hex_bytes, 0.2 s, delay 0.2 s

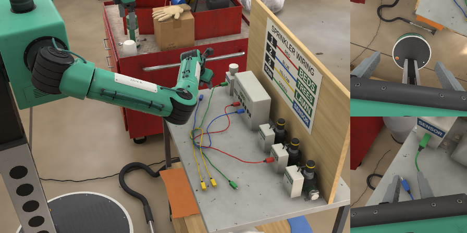R 90 1092 1583, 29 86 41, 82 0 -58, 34. L -216 776 1587, 0 100 0, 41 0 -91, 110. Base. Camera 1167, -2 62 78, 100 4 0

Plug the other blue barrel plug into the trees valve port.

78E7BC80E8888016FEB15800800800800800800000800800800
